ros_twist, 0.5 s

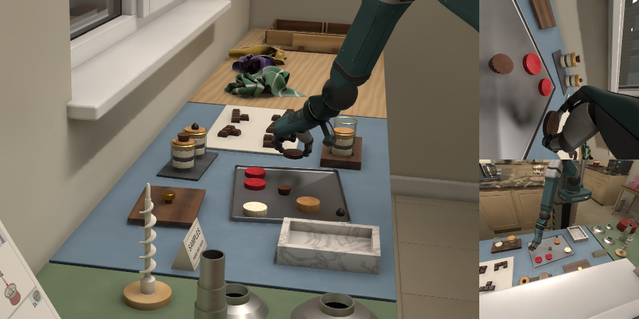R 411 -543 846, -18 -55 -82, 95 -31 0, 28, tips 16 16 125, 15 74 125, 6 43 66. Camera 643 1232 1439, -6 -94 -33, -100 5 4

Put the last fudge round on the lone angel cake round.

twist: {linear: {x: -0.133, y: -0.179, z: 0.110}, angular: {x: 0.00, y: 0.00, z: -0.30}}
gripper: {position: 0.013}
thumb: {thumb_x: 0.000, thumb_y: 0.000, thumb_z: 0.000}
index: {index_x: 0.000, index_y: 0.000, index_z: 0.000}
middle: {middle_x: 0.000, middle_y: 0.000, middle_z: 0.000}
